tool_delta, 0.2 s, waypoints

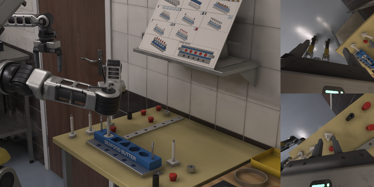R -130 653 1761, -11 92 38, 96 0 28, 30. L -405 509 1856, 0 100 0, 91 0 -42, 110. Base. Camera 757, 0 32 95, 100 0 0

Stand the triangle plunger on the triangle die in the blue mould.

R500500528500500501500 L500500500 B500500500
